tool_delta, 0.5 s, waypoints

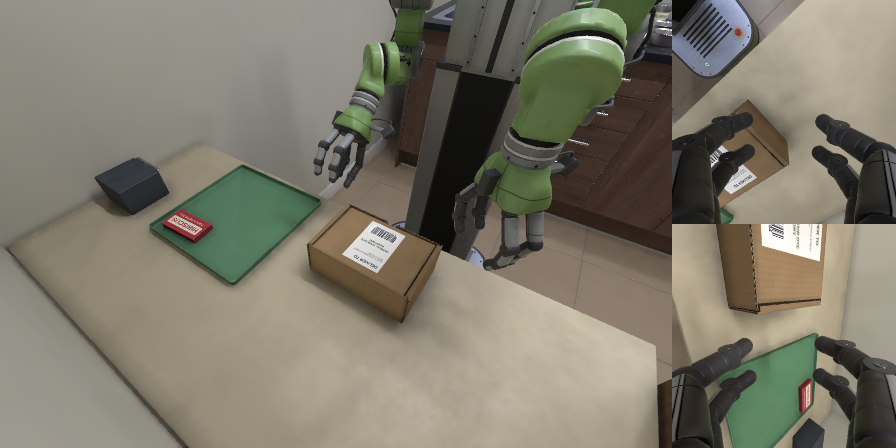R -11 406 547, -40 71 -58, -40 -71 -58, 60, tips 18 -38 146, 18 38 147, -18 38 147, -18 -38 146. L 225 363 317, -1 100 -3, 26 -3 -96, 60, tips 18 38 147, 18 -38 147, -18 -38 147, -18 38 147. Base. Camera 542, -1 71 70, 100 2 0

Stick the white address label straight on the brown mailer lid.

done
